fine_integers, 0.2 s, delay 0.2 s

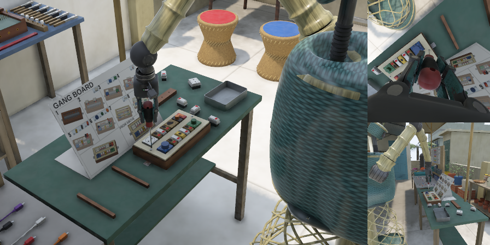R 619 76 1009, -1 0 -100, 86 51 -1, 30. Base. Camera -111 1146 1905, 39 -71 -59, -88 -47 -2
61884,7640,100907,-15485,-27284,88,2961,0,0,0

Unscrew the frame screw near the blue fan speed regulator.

62225,7840,100903,-25416,-18502,157,0,7,0,2
